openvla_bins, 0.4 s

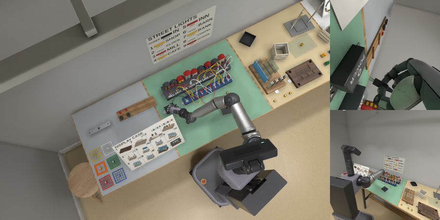R 46 -37 1686, -16 -59 79, -99 9 -14, 1, tips 14 29 90, 16 46 91, 5 38 53, -9 37 47. Base. Camera 1687, -9 -27 -96

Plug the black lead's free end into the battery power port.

122 126 130 128 128 128 2 127 124 132 127 131 132 128 128 127 128 128 127 128 128 128
